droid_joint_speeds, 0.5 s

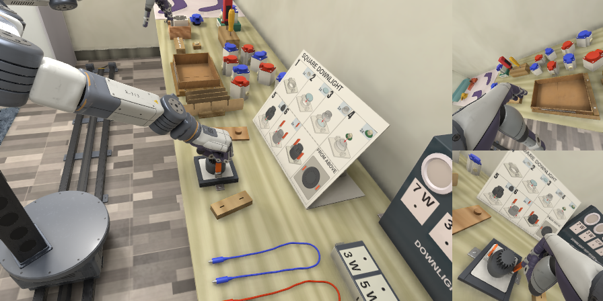R joints 52 110 -89 108 29 -25 83, 367 -645 886, 12 -8 -99, 82 -55 14, 0, tips 21 44 80, 18 45 124, 6 44 74, -10 40 66, -22 38 60. L joints 75 2 -60 81 34 -99 60, 622 -68 1055, 0 0 -100, -100 0 0, 96, tips 15 12 123, 21 -106 124, 4 -106 125, -13 -107 122, -28 -104 102. Torso joints 697. Base. Camera -83 -1058 1468, 56 49 -67, 68 -73 4

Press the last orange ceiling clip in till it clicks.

[0.03, -0.17, 0.15, 0.21, -0.02, -0.41, 0.07, 1.00, 0.000, 0.000, 0.000, 0.000, 0.000, 0.000, 0.000, 0.000, 0.000, 0.000, 0.000, 0.000, 0.000, 0.000, 0.000, 0.00, -0.01, 0.00, -0.01, 0.00, 0.00, 0.00, 0.00, 0.000, 0.000, 0.000, 0.000, 0.000, 0.000, 0.000, 0.000, 0.000, 0.000, 0.000, 0.000, 0.000, 0.000, 0.000, 0.001, 0.000, 0.000, 0.000]
